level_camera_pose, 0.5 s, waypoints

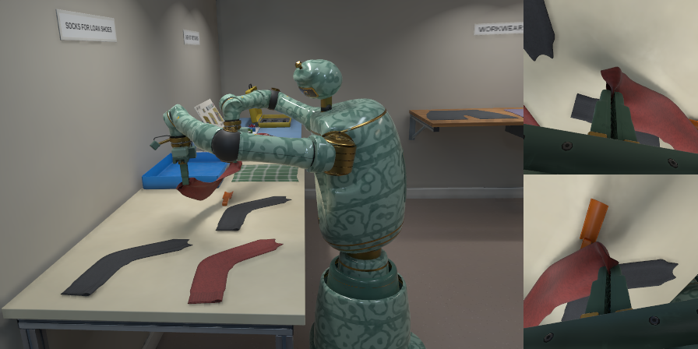R -117 408 1675, 5 100 -8, 84 0 54, 3. L -269 409 1406, 4 100 -1, -2 1 100, 3. Base. Camera 566, -1 27 96, 100 4 0
R471602669505600492584500554003 L433602601504600499498501600003 B500500500

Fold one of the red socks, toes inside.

R475601669506599491584500554003 L436601602510599499498501600001
